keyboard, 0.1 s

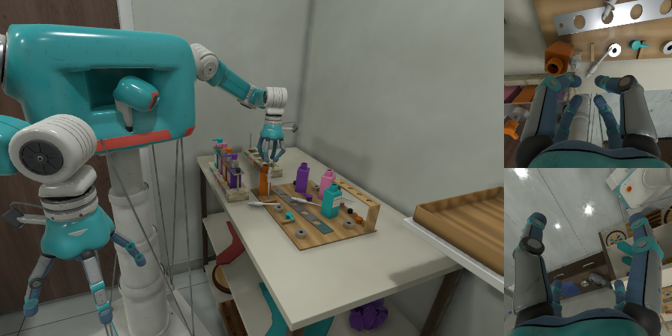R -228 329 308, 0 100 0, 75 0 66, 126, tips 0 -73 123, 72 0 123, 0 72 123, -72 0 123. L 80 355 921, -2 100 -4, 90 0 -43, 29, tips 0 22 123, 21 0 123, 0 -21 123, -21 0 123. Base. Camera 542, 2 40 92, 100 -4 0

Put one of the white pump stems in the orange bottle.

L> d1 w6 q1
